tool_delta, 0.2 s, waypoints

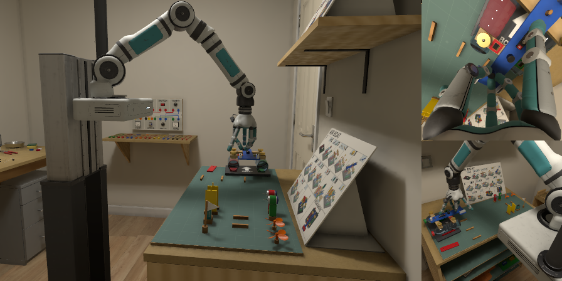R 153 236 1349, 0 100 0, 91 0 -42, 11, tips 0 -13 146, 95 -31 143, 7 11 146, -9 11 146, -100 -33 140. Base. Camera 1245, 0 15 99, 100 -1 0

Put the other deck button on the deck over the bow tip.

R563486500501501481489t500511494i504499497m495492495r505493496l500500500 B500500500
